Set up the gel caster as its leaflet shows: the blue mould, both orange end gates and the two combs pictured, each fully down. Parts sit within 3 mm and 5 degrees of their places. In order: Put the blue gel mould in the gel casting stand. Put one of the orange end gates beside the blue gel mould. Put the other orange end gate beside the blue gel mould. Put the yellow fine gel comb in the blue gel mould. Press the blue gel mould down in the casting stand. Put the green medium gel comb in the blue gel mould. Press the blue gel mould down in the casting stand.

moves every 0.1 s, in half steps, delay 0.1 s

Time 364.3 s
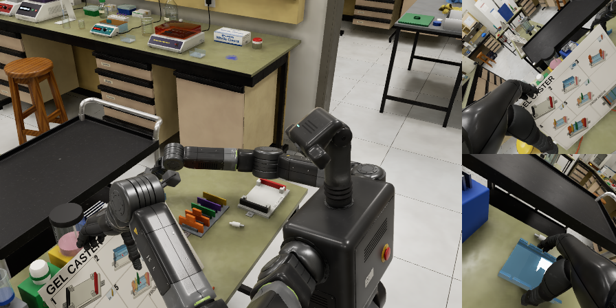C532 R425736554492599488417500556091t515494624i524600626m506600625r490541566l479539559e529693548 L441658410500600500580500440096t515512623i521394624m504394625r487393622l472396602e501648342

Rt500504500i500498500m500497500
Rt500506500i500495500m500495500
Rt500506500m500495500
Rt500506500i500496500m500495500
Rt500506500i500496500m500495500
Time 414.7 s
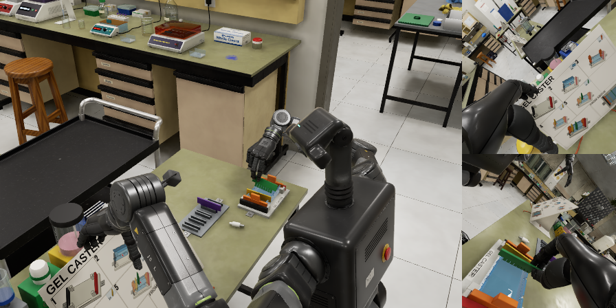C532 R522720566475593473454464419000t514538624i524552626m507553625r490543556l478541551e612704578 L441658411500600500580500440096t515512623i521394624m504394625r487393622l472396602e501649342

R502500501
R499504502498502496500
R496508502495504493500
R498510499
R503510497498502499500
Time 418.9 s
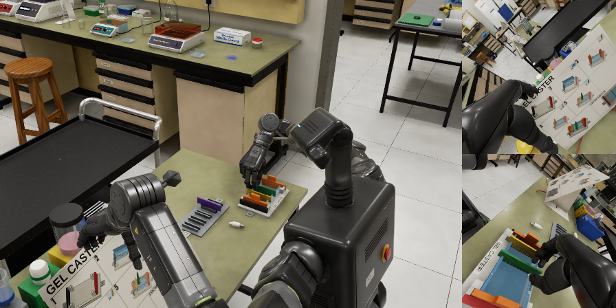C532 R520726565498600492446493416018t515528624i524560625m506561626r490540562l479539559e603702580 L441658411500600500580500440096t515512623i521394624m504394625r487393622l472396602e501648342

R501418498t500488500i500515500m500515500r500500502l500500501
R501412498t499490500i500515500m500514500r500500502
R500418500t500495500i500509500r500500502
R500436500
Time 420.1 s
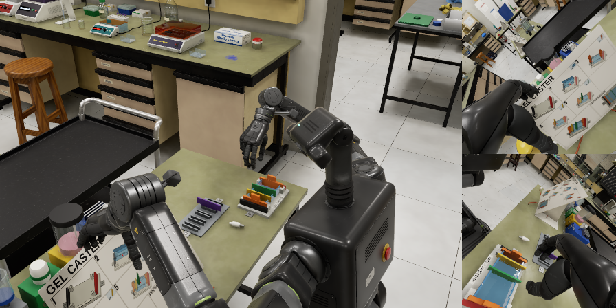C532 R520703565498600492446493416050t515514625i524579625m506579626r490540566l478539560e597694582 L441658411500600500580500440096t515512623i521394624m504394625r487393622l472396602e501648342

hold
hold
hold
hold
hold
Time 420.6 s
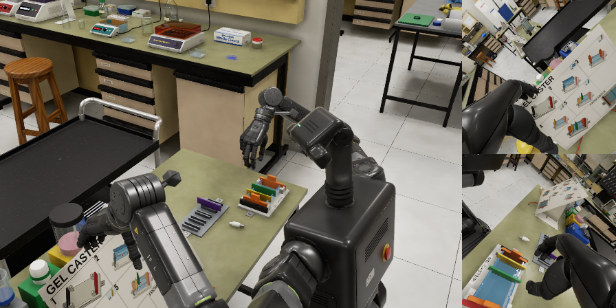C532 R520703565498600492446493416050t515514625i524579625m506579626r490540566l478539560e597694582 L441658411500600500580500440096t515512623i521394624m504394625r487393622l472396602e501648342

done
